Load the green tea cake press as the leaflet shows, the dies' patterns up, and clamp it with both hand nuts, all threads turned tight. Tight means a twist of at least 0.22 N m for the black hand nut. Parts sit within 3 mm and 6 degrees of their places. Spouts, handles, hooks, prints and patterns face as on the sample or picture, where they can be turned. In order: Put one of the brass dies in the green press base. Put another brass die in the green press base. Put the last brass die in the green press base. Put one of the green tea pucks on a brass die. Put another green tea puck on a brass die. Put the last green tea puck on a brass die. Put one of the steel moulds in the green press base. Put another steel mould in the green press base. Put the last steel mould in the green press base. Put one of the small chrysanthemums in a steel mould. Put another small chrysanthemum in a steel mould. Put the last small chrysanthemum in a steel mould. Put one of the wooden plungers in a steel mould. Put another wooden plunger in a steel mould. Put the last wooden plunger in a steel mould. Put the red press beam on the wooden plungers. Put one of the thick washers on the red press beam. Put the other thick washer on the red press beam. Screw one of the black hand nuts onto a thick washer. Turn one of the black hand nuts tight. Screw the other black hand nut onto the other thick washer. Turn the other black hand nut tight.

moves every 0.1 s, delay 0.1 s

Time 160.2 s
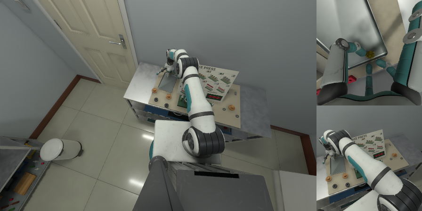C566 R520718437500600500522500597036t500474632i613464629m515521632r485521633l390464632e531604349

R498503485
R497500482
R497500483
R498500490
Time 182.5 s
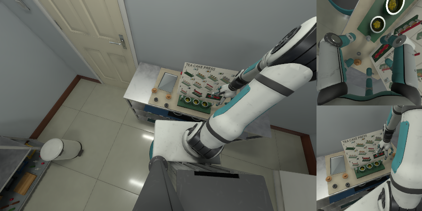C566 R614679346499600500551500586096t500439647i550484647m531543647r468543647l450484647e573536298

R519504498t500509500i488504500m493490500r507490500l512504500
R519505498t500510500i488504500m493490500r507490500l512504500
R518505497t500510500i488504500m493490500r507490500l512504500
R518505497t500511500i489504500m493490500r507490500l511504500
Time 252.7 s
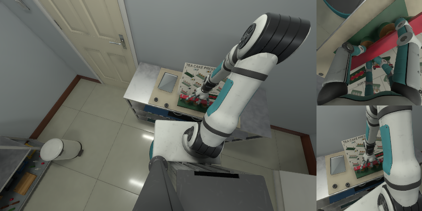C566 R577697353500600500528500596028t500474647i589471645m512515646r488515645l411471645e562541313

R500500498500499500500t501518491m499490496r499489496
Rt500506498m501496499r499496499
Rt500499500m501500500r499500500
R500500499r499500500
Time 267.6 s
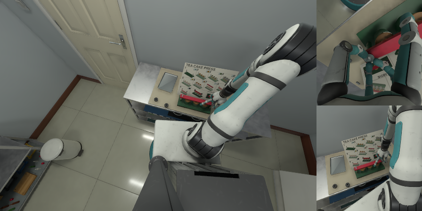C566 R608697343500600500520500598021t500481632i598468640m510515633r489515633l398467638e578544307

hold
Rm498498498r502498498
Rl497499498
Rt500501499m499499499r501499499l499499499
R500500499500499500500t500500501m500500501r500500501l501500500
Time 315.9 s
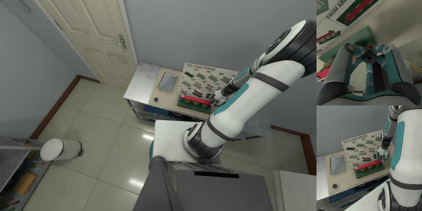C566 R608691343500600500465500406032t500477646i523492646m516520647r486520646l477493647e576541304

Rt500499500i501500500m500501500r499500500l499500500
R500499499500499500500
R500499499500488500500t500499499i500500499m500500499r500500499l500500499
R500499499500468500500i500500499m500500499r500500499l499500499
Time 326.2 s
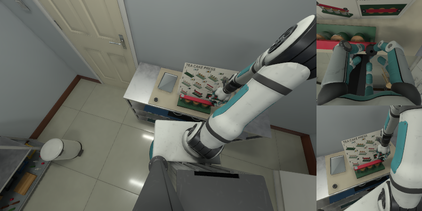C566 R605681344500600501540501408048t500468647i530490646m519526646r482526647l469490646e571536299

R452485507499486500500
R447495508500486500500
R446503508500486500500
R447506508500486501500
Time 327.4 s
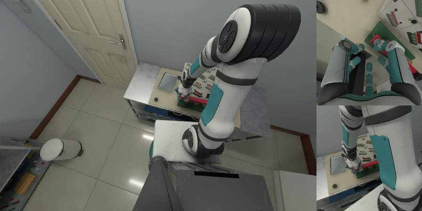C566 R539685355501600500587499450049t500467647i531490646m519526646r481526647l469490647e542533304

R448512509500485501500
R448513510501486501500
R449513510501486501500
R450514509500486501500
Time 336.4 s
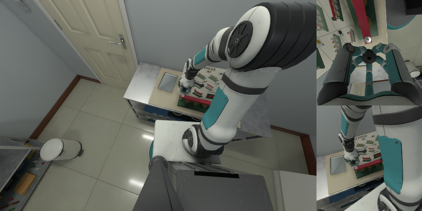C566 R544671361500600500401500486031t500476646i524492646m514519645r486519646l477492646e543529296

R506508499500486500500
R504507499500490500500
R503505499500493500500
R501502499500496500500
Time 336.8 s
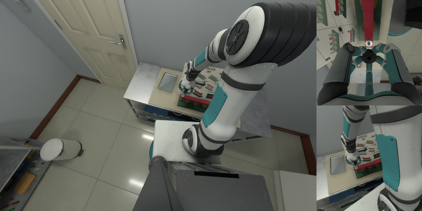C566 R546675361500600500405500467031t500476646i524492646m514519645r486519646l477492646e544531299

hold
hold
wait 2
R501512499
R502525499
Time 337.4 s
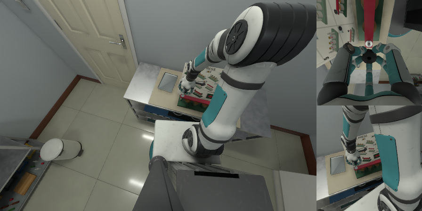C566 R546675361500600500406500465031t500476646i524492646m514519645r486519646l477492646e544531300

R502529499
R501526500
R501519499t500517491i477505488m488485490r514483489
R501512499
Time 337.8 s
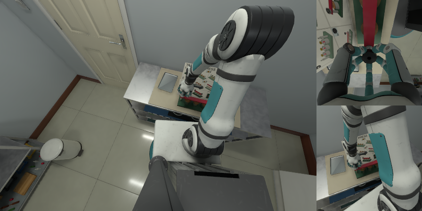C566 R546686361500600499406500465031t500476646i524492646m514519645r486519646l477492646e544536309

R501505499
hold
R501499498t500516492i479507488m488483489r514481487l522507488
hold
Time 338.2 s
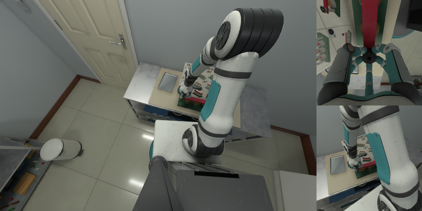C566 R546690361500600500406500465032t500477646i524492646m514519646r486519647l477493646e544538312

R501499499501503501500
R501499498501521501500
R501499498500541500500
R501499498500551500500t500514493i481505490m489485490r513482488l521504489
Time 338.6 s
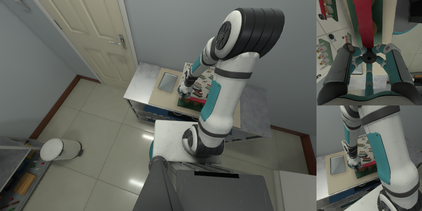C566 R546690361500600501401500486032t500477646i524493646m514519646r486520647l477494646e544538312

R501499498500553501500t500515493i479506489m487483489r514480487l523505488
R501499498500552501500t500515492
R500499498500552501500l523505487
R500499498500552500500
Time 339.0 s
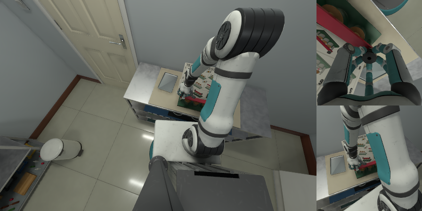C566 R546690361500600501425500566031t500477646i524493646m514519646r486519647l477493646e544538312

R500499498500553500500
R500499498500553501500
R500499498500552501500
R500499499500552501500
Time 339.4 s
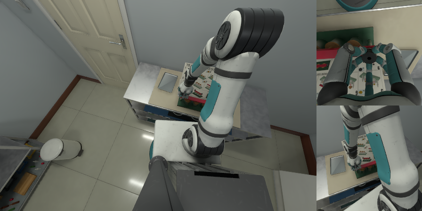C566 R546690361500600500493500600032t500477646i524493646m514520646r486519647l477493646e544538312

R500499499500552500500
R500499499500553500500
R500499499500553500500
R500499499500552501500
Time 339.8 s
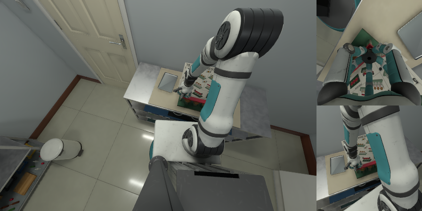C566 R546690361500600500565500576032t500477646i524493646m514519646r486519647l477494646e544538312

R500499499500552500500
R500499500500553500500
R500499500501553500500
R500499500501552500500
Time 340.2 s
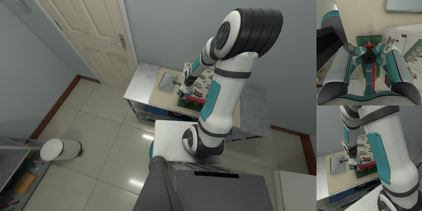C566 R546690361500600500598500518032t500477646i524493646m514519646r486519647l477494646e544538313

R500499500500552500500
R500499500500553501500
R501499500500553500500m487483488r515481486l523504487
R501499500500552500500
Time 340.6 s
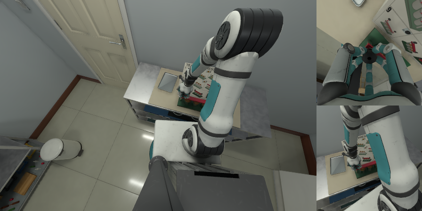C566 R546690362500600500583500444032t500477646i524493646m514519646r486519647l477494646e544538313

R501499500500552500500
R501499500500551500500t500513494i482505491m488485490r513483489l520503490
R501499500500535500500t500505498i492502497m495494497r506493497l509501497
Rt500499500i500500501m500500501r500500501l500500501
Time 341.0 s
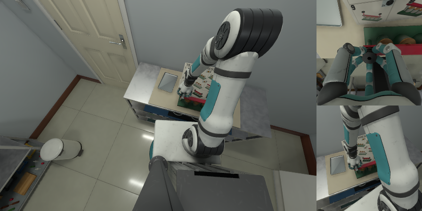C566 R546690362500600500523500403032t500477646i524493646m514520646r486520647l477493646e544538313

Ri501500500m500501500r500501500l499500500
R501500499501497500500t500501499i499500499m499499499r501499499l501500499
R501500499501480500500i499500499m499499499r501499499
R501500498500460500500t500499499i500500499m500500499r500500499l500499499
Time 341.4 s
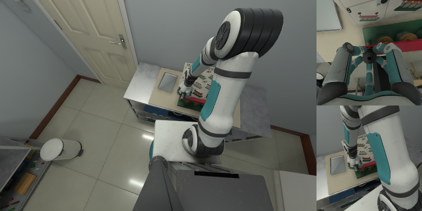C566 R546690362500600500529500404035t500475646i526493646m515521646r485521647l475493647e544538313

R500500499500450500500t500495500i504498500m503503499r498503499l496498499
R500500499500447500500t500493500i507497500m505505500r496506499l494497499
R501499499500446500500t500494501m505505500r496506499l494498500
R501499498500446500500i502499501m502503501r498504500l497499501
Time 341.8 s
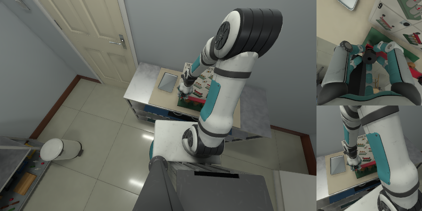C566 R546690362500600500582500443045t500470646i530491646m518524646r482525646l471491646e544538313

R501499498500447500500r500501500
R501499499500447500500i499500500
R501499499500446500500
R501499499500446500500r500499500
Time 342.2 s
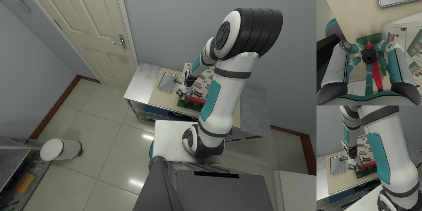C566 R546690361500600500596500529049t500468647i531490647m519526647r481527646l469490647e544538313

R501499499500446500500
R501499499500447500500
R501499499500447500500
R501500499500446500500
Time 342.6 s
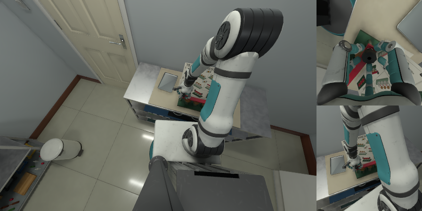C566 R546690361500600500546500589049t500468647i531490646m519526647r481526646l469490647e544538313

R501500499500446500500
R500499499500447500500
R500499499500447500500
R501499499500446500500
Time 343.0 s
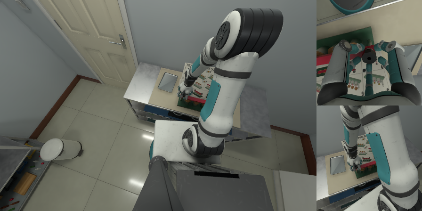C566 R546690361500600500479500598049t500468647i531490646m519526647r481526646l469490647e544538313

R501499499500446500500
R501499499500447500500
R501499499500447500500
R501499499500446500500
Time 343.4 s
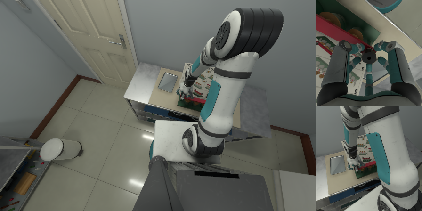C566 R546690361500600500415500553049t500468647i531490646m519526647r481526646l469490647e544538313

R501499499500446500500
R500500499501447500500
R500500499501447500500
R501499499500446500500
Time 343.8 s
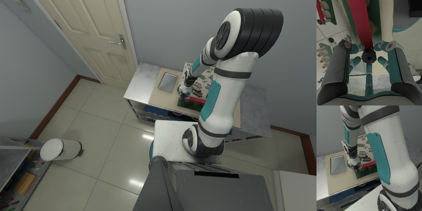C566 R546690361500600500403500477049t500468647i531490646m519526647r481526646l469490647e544538313

R501499499500446500500
R501499499500447500500
R501499499500447500500
R501499499501456500500t500503500i497501500m498497500r502498500l504501500
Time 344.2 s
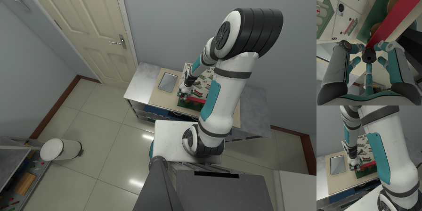C566 R546690361500600500448500414049t500468647i531490646m519526647r481526646l469490647e544538313

R501499499501478500500t500505500i496501500m497496500r503497500l505501500
Rt500505500i496501500m497496500r503497500l505501500
Rt500505500i496501500m497496500r502496500l505502500
Rt500505500i496502500m497496500r502496500l505502500
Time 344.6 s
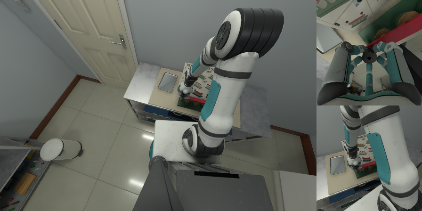C566 R546690361500600501476500403039t500473647i527491646m516522647r484523646l474492647e544538312

Rt500505500i496502500m497496500r502496500l505502500
Rt500501500i500501500m500499500r503496500l501500499
R501500499500510500500t500503498i495501498m497496497r503497498l506501497
R501500499500531500500t500509495i487504494m492488493r508490494l515504493
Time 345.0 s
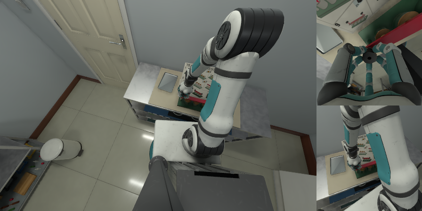C566 R546690362500600501474501404035t500475647i526492647m515521647r485521647l475493647e544538312

R501500499500547500500t500513494i483505491m489486491r509487492l518505491
R501500499500553500500i483506491m489486491r509487492l519505491
R501499499500554501500t500514493i480506490m487484490r511485490l521505489
R501499499500554501500t500515492i479507488m486482488r512483489l523506487
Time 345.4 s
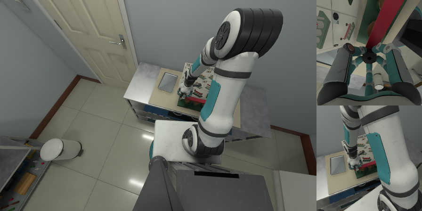C566 R546690362500600500419500441032t500477646i524492646m515519646r486520646l477493647e544538313

R501499499500553500500i478507488
R501499499500553500500t500515492l523505487
R501499499500554501500
R501499499500554501500
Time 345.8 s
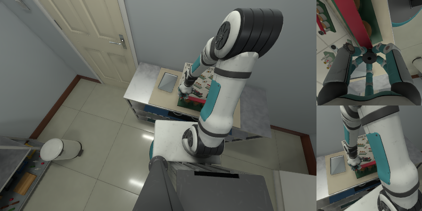C566 R546691361500600501404500526032t500477646i524492646m515519646r486520646l477494646e544538313

R501499499500554500500
R501499499500554500500
R501499499500554501500
R501499499500554501500
